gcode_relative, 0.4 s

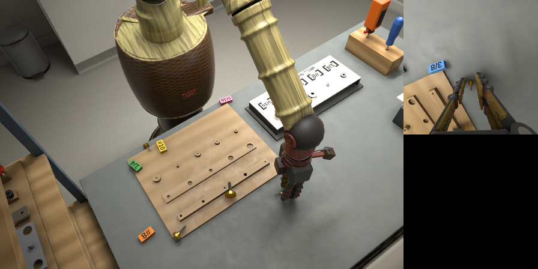R 735 70 33, -1 -1 -100, 96 -28 0, 27. Base. Camera 1026 -256 891, -55 19 -81, 45 89 -9

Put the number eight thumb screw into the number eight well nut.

G91 G1 X0.4 Y-0.1 Z-10.1
